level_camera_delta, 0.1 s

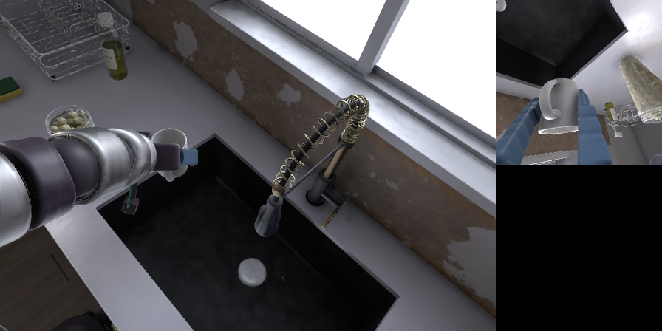R -147 636 476, -3 80 60, -100 1 -7, 81. Camera 1714, 10 80 59, 99 -12 0

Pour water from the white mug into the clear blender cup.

R521547492502497502491
